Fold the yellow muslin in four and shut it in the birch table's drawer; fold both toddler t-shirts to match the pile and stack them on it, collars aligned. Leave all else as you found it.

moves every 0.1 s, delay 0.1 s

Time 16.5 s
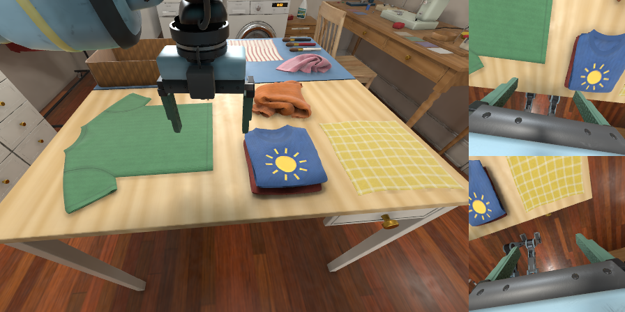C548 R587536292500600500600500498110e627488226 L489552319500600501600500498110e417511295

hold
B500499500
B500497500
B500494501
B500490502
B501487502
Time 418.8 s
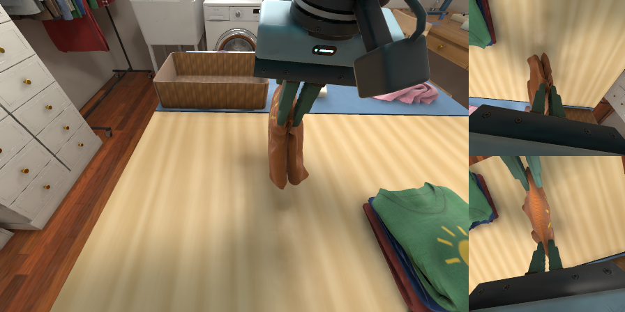C548 R522538336492597478402496519008e575506291 L517537308500597523402496519008e441494289

R504490506501515501500 L490490510500515501500
R504489506500516501500 L489489511501516501500
R504489507500517501500 L488489512501517501500
R503489506501518501500e504492496 L487489513501517501500
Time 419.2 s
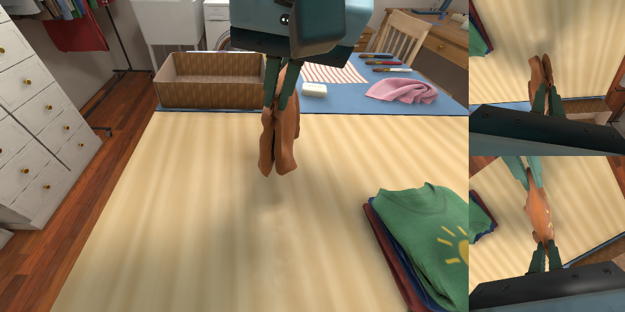C548 R524533338486597481409494541008e576504290 L512532312504597523409494541008e435495290

R503489506501518501500e505492495 L487490515500518501500
R502490505501517501500e505494496 L488490515500518501500
R502492505501517501500e506495496 L488491515501517501500
R501492505501517502500 L488492515502516501500
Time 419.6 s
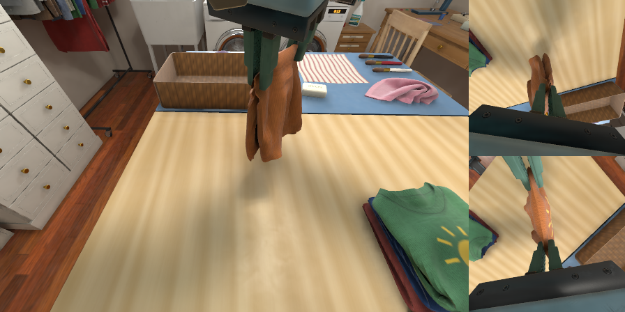C548 R525529341480597488423492563008e578501289 L507528319508597522423492563008e430497291

R500493505502517502500 L488493516502517502500
R499493505503517502500 L488493517502517502500
R498493505503517502500 L486494519503518502500
R496493505503518502500 L485494520504518502500
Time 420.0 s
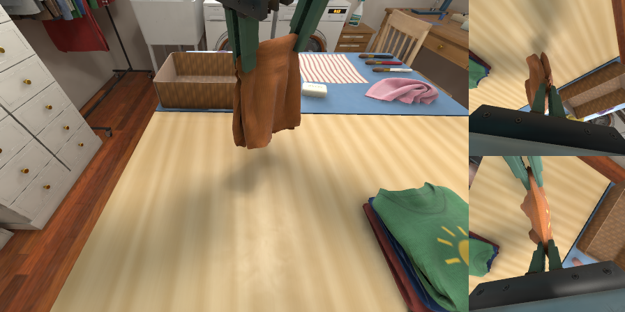C548 R525526342475597495439489579008e580500287 L502525325511597522439489579008e427498291

R494494506504519503500e507492494 L485494521504519503500
R493494506505519503500 L485494522505519503500
R493494505506518502500 L485494522505519502500
R492495504506518502500 L486494522505518502500
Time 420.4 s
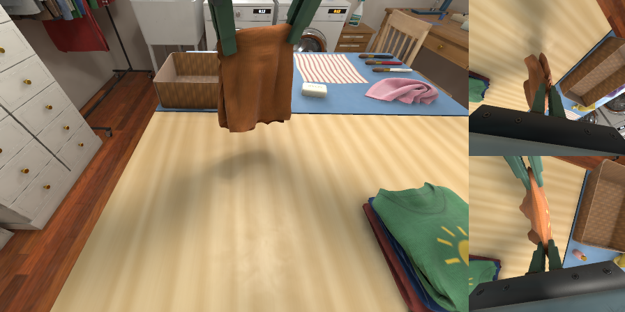C548 R522523345473596510467480592008e584497285 L495522336515596525467481592008e422501292

R491495504506517502500e503500499 L487495521505517502500
R492495505505516501500e500503501 L488496519506516501500
R492496504505515501500e498503503 L489496518505515501500
R492496503505513501500 L491496516505513500500
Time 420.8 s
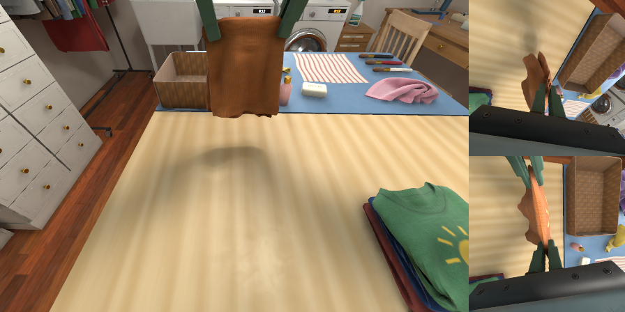C548 R518521347475594524490473596008e584497284 L490520344520594528490473596008e420503292

R494497503503510500500 L493497513504511500500
R496497502502508500500e496499501 L494498510503508500500
R497498501502505500500e499502501
L499500502
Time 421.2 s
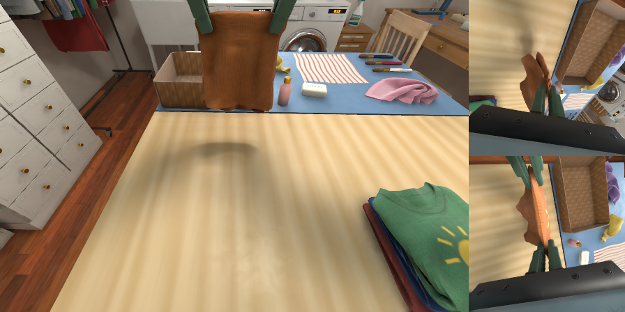C548 R516520348478593531502469595008e583497285 L487519349523593530501469595008e419504293

L501499500500501501500
L500499500
L500500500500500500500
hold
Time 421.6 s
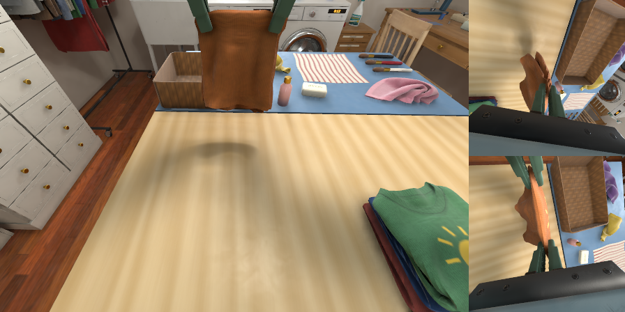C548 R516520348478593531502469595008e583497285 L487519349523593530502469595008e419504293

hold
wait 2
B499498500
B496494500
B493490500
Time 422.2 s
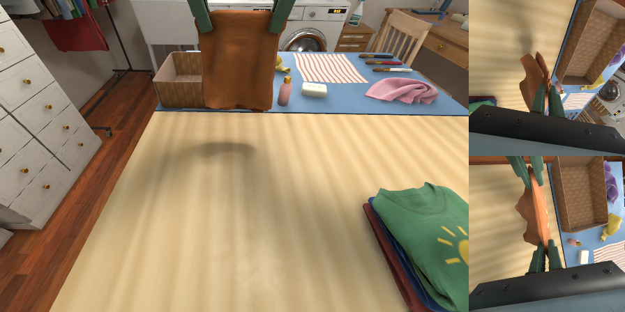C548 R516520348478593531502469595008e583496284 L487519349523593529502469595008e419504292

B490487500
B488484500
B486480500
B484477500
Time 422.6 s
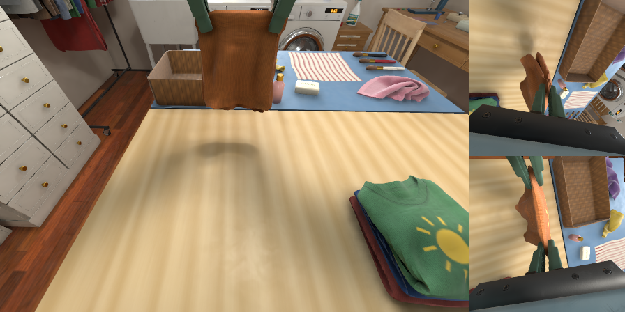C548 R516520348478593531502469595008e583497284 L487519349523593530502469595008e419504292

B482474500
B480472501
B478469501
B477467500
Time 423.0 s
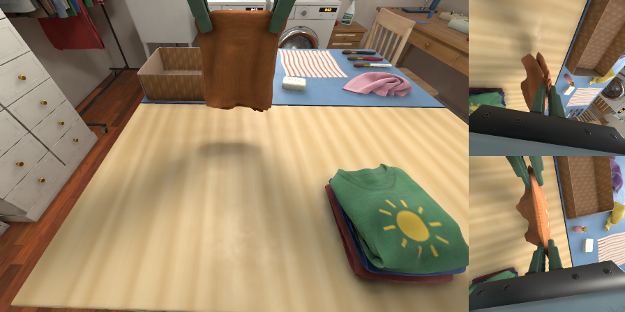C548 R516520348478593531502469595008e583497284 L487519349523593530502469595008e419504292

B475465500
R501500500 B474463500
B473462500
B473461500
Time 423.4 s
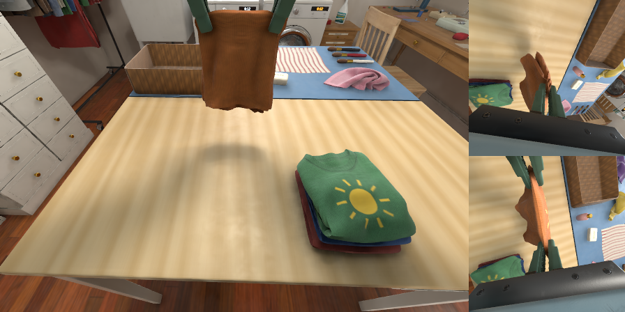C548 R516520348478593531502469595008e581497286 L487519349523593530502469595008e417504294

B472461501
B472461501
B473461500
B474462500
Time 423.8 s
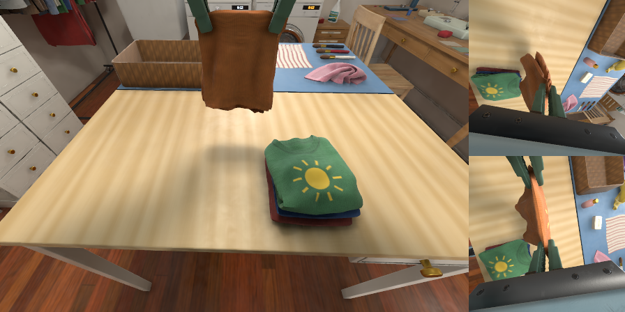C548 R516520348478593531502469595008e581497286 L487519349523593530502469595008e417504294

B474463500
B474464501
B475466501
B477468500
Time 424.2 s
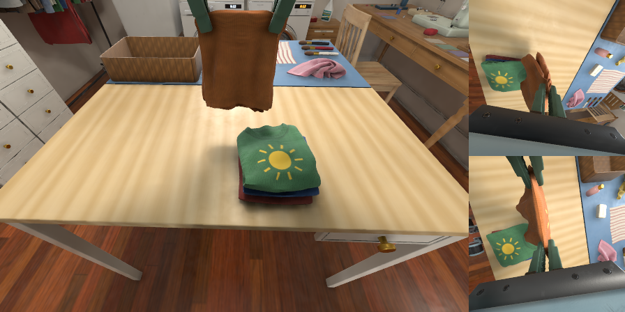C548 R516520348478592531502469595008e583497285 L487519349523593530502469595008e419504293

B479470500
B481472500
B483475500
B485479500
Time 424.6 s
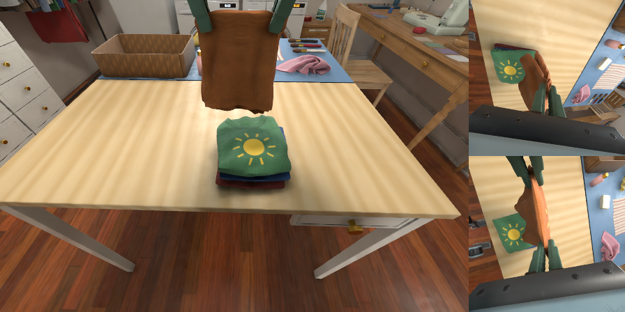C548 R516520348478592531502469595008e583497285 L487519349523593530502469595008e419504293

B487482500
B489485500
B492488500
B494492500
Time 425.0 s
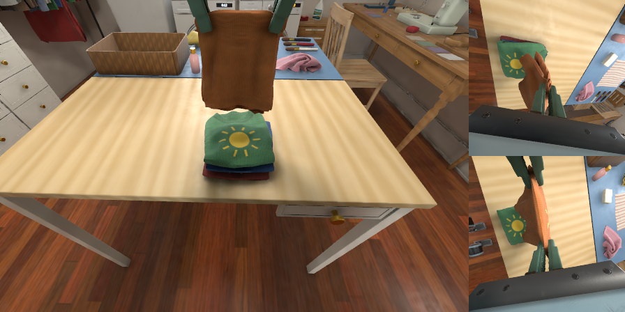C548 R516520348478592531502469595008e582497285 L487519349523593530502469595008e418504293

B497496500
hold
hold
hold
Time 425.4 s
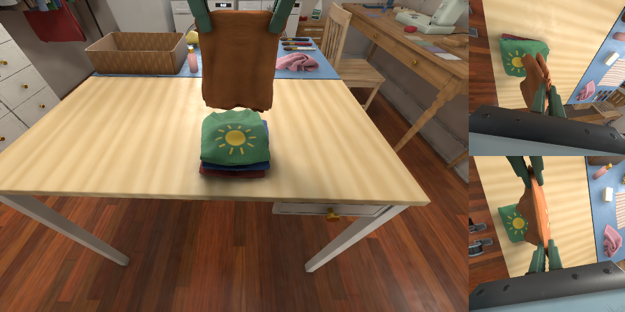C548 R516520348478592531502469595008e583497285 L487519349523593530502469595008e419504293

hold
hold
hold
hold
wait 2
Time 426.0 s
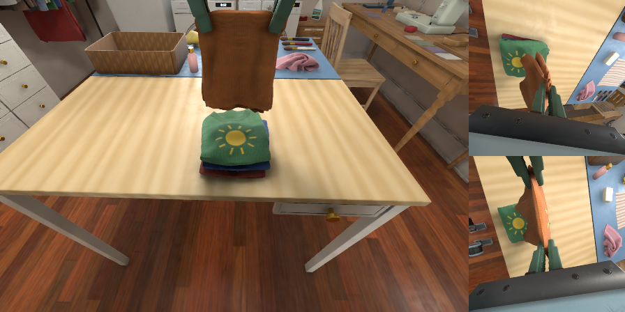C548 R516520348478593531502469595008e583497285 L487519349523593530502469595008e419504293

R500501505503500500500 L500501505503501500500
R499502511506500500500 L499501511507501500500
R499503516509500500500 L498502515509501500500
R499503519511500500500 L498503518511500500500
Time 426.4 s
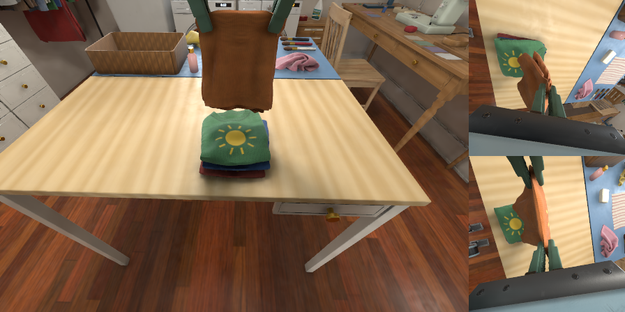C548 R516520351478591536502463593008e583497285 L487519352523591535503463593008e417505293

R499503520512500500500 L499504519512499500500
R498504520512500500500 L499504519512500500500
R499504519512500500500 L498504519512500500500
R499505518511500500500e503502500 L498504518511500500500
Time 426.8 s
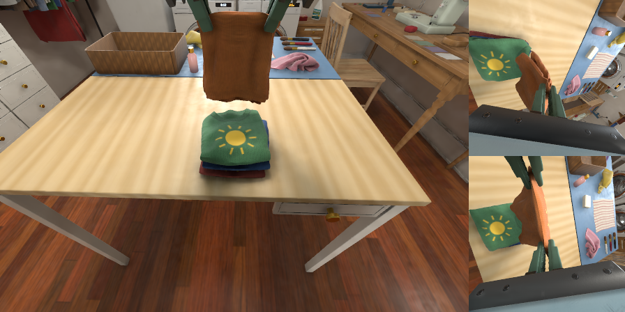C548 R515522359479583551502448585007e585500286 L487521360523583550502448585008e415507293

R499506517510500500500 L499506517510500500500
R499508517510500500500 L499509516510500500500
R499511516510499500500 L499511516510500499500
R499513516510499500500 L499513516510500499500
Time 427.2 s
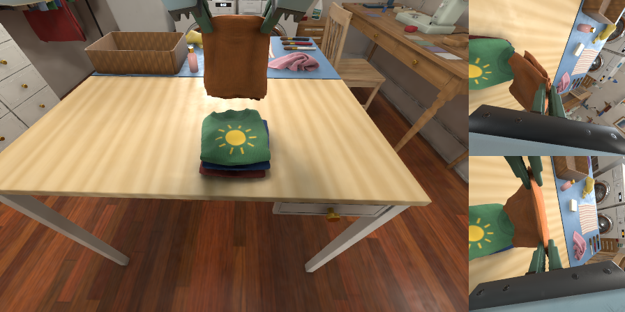C548 R515525367479574563502435576007e586502286 L486524367523575562502436576008e412511294

R499513515510500500500 L499514515510500500500
R499513514509500500500 L499513514509500500500
R499511511507500500500 L499511511507500500500
R500507508505500500500 L500508508505500500500
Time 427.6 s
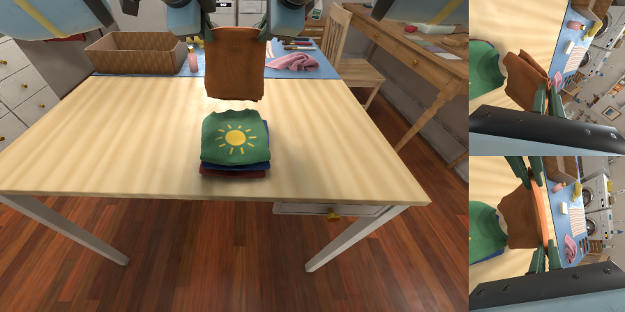C548 R514530373479566572501427568007e587505287 L486529373524566571501427568008e410514294

R500504504503500500500 L500504504503500500500
hold
hold
hold
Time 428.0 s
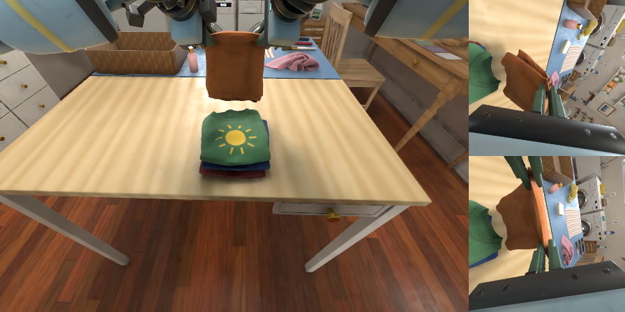C548 R514532375479563575501423564007e587506288 L486531375524563574501424564008e410516295

hold
R500500500
L499500501
hold
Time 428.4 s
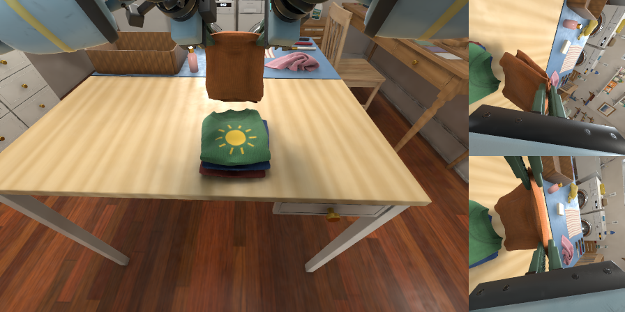C548 R514532375479563575501423564007e587506288 L486531375524563574501424564008e410516295

hold
hold
hold
hold
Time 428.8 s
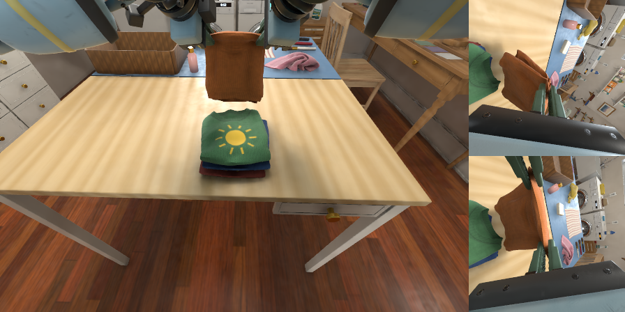C548 R514532375479563575501423564007e587506288 L486531376524563574501424564008e410516295

hold
hold
L500500499
R500504498 L500504498
R500508496 L500508496
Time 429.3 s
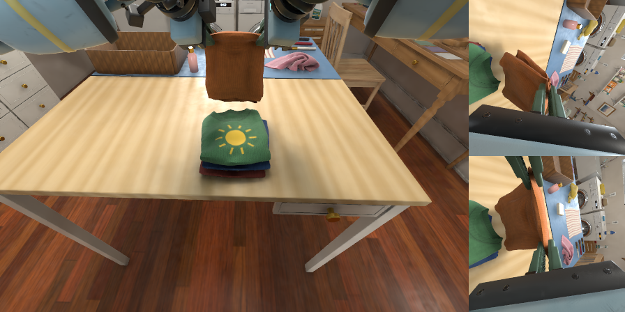C548 R514532375479563575501423564007e588507288 L486531375524563574501424564008e409516294

R501512494e504500499 L499511494
R500512493 L499512493
R500510492 L500511491
R500510490 L500510490
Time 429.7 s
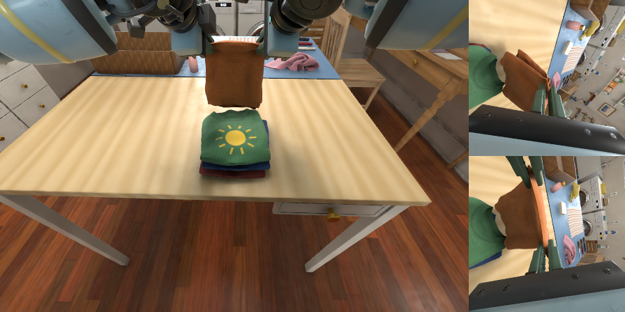C548 R514537372479562575501423564007e590507288 L485536373524563574501423564008e407519294

R500507488 L500507488
R500505485 L499505485
R500503481 L499503481
R500502478 L500502478e490497495
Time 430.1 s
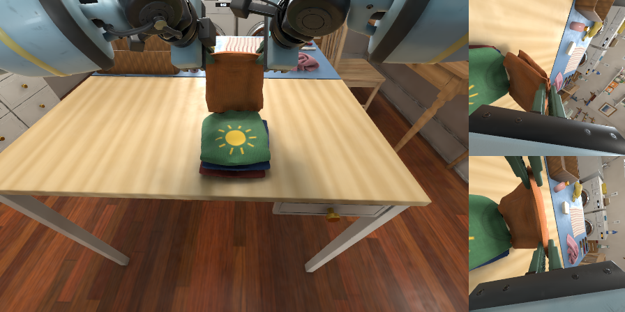C548 R514540366479563575501423564007e593508286 L485539367524563574501423564008e403520293

R500502477 L500502477e491496495
R499503478 L500503478e493497496
R499505479 L499505479e493498496
R500505479 L499505479
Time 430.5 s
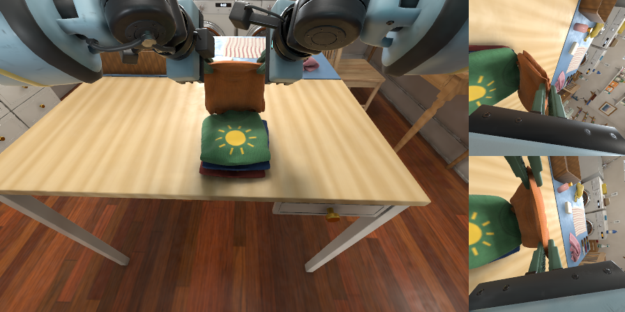C548 R514541358479562575501423564007e596507285 L485541358524563574501423564008e401519292

R500506479501500500500 L500506479501500500500
R500506480e505497496 L500506480
R500506483 L500506483
R499504487501500500500 L499504487
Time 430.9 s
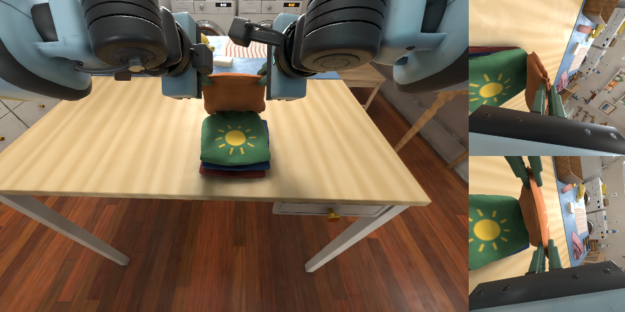C548 R514544349479562576501423563007e598506283 L485543349524562575501423563008e398519290

R500503493 L499503493501500500500
R500502498 L500501498
hold
R500500500
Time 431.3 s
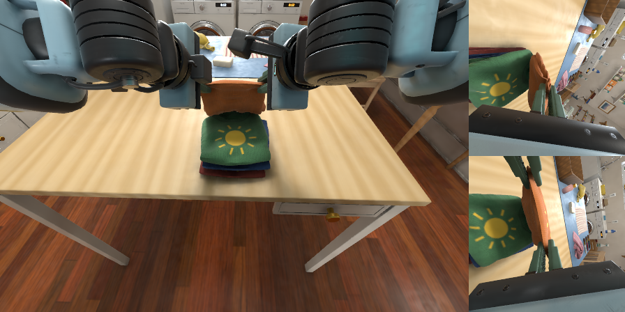C548 R513545345479561576501422563007e599506283 L485544346524561576501422563008e396519290

hold
hold
hold
R500503495 L500503495
R500507490501500500500 L499507490
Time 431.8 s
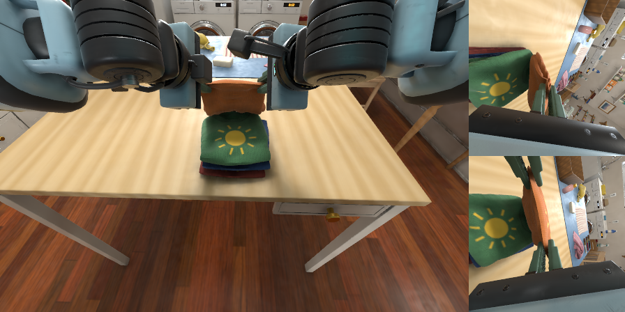C548 R513545344479561576501422563007e599506283 L485545345524561576501422563008e396519290

R499510487 L499510486501500500500
R499511486502500500500 L499511485502500500500
R500511485502500500500 L499511486502500500500
R500511486502500500500 L499511486502500500500
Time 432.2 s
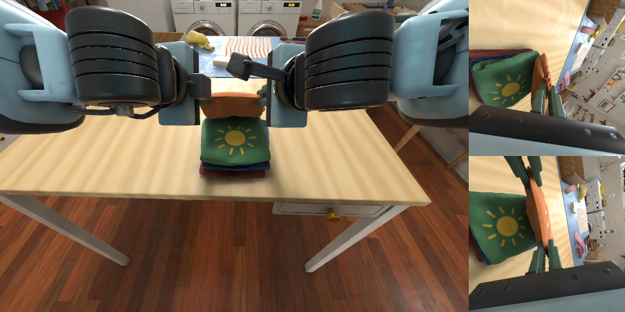C548 R513550338479559578501421561007e600508283 L484549339524559577501421561008e395522289

R499512488502500500500e500501501 L500512487502500500500
R499512490502500500500 L500512489502500500500
R500511491502500500500 L500512491502500500500
R500512491502500500500 L500512492502500500500
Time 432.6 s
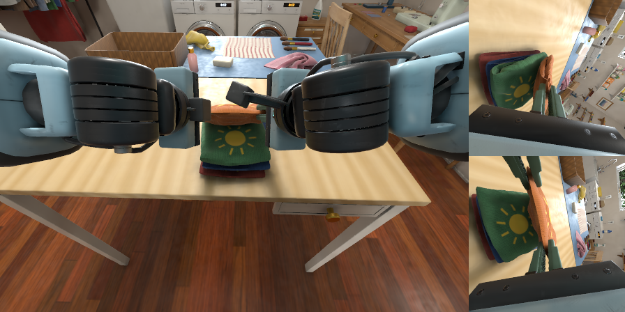C548 R513555334479557579501419558007e600510284 L484554334524557579501419558008e394525289

R500511492503500500500 L500512492502500500500
R500511492 L499511493503500500500
R500511493502500500500 L499510493503500500500e500502500
R500511494503500500500 L500511493503500500500e502503501
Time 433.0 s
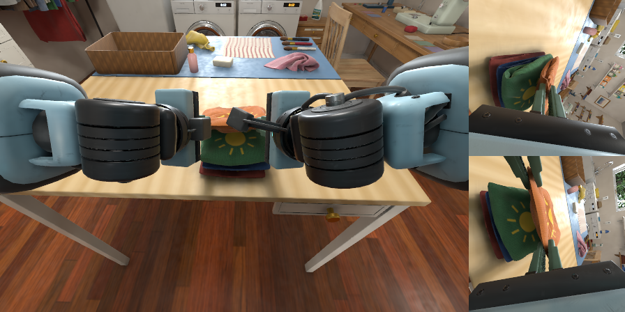C548 R513559331479555581501417556007e600512285 L484559332524554581501417556008e394527290

R500511495503500500500 L500511494503500501500
R500510495503500500500 L500511495502500501500
R499507496 L500507496502500500500
R500507496502500500500 L500506497
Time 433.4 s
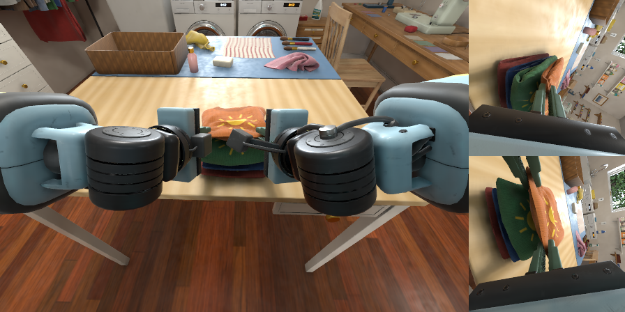C548 R513564328479551583501415552007e598516287 L484563329524551583501415552008e395530290

L500504498501500500500
R500501499 L500501499
hold
hold
hold
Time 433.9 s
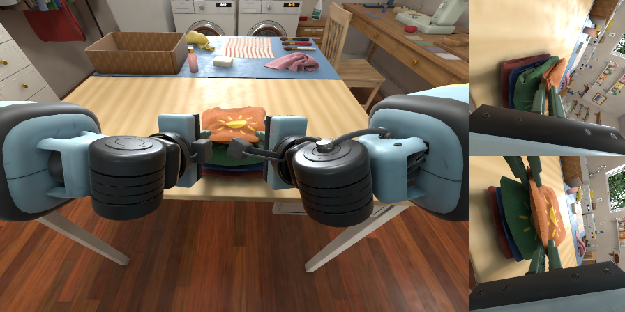C548 R513565328479550584501414551007e598517287 L484564329524550583501414552008e395531291

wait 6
R500500499 L500501498
R500501497 L500501497
R500501495 L500501495
R500501495 L500500495
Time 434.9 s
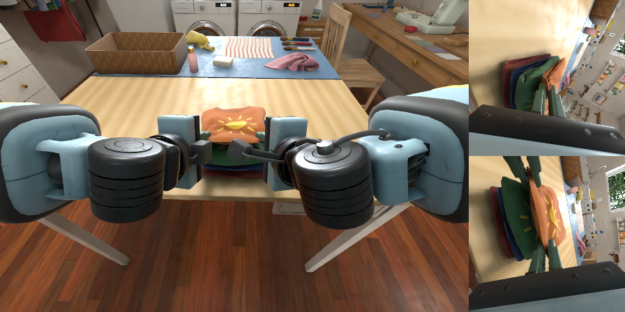C548 R513565327479550584501414551007e598517287 L484565327524550583501414552008e395531291

R500501495 L500500496
R500500496 L500501497
R500500498 L500501498
L499500499
